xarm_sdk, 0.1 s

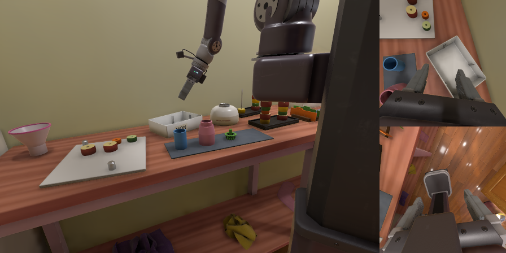R 327 -124 1107, 0 0 -100, 0 -100 0, 94. L 188 554 1028, -26 48 -84, 87 49 1, 61. Base. Camera -461 147 1141, 82 48 -31, 49 -87 -5
right.set_servo_cartesian([326.8, -123.8, 1107.4, 180.0, 0.1, 0.0])
right.set_gripper_position(850)
left.set_servo_cartesian([188.2, 553.6, 1028.4, 179.3, -32.9, 119.7])
left.set_gripper_position(552)
base.move(0.0, 0.0, 0.0)

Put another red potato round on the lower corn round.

right.set_servo_cartesian([326.8, -123.7, 1107.3, 179.9, 0.0, 0.0])
left.set_servo_cartesian([137.2, 579.6, 1022.0, 179.3, -33.6, 128.7])
base.move(0.1, 0.0, 0.0)
